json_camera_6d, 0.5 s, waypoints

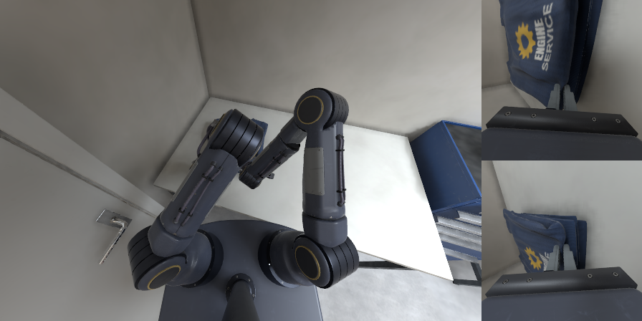R 44 22 806, 3 -17 98, -9 98 18, 7. L -117 5 817, 14 -16 98, -9 98 18, 7. Base. Head 0 57. Camera 1589, 0 -54 -84
{"right": {"position": [0.044, 0.022, 0.806], "rotation": [0.995, 0.099, -0.015, -0.094, 0.980, 0.177], "gripper": 0.007}, "left": {"position": [-0.117, 0.005, 0.817], "rotation": [0.986, 0.115, -0.120, -0.093, 0.980, 0.178], "gripper": 0.007}, "base": [0.000, 0.000, 0.000], "head": [0.000, 0.999]}

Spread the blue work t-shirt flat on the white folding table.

{"right": {"position": [0.042, 0.036, 0.792], "rotation": [0.995, 0.098, -0.018, -0.094, 0.983, 0.160], "gripper": 0.026}, "left": {"position": [-0.120, 0.019, 0.802], "rotation": [0.986, 0.115, -0.117, -0.096, 0.983, 0.158], "gripper": 0.026}, "base": [0.000, 0.000, 0.000], "head": [0.000, 0.999]}
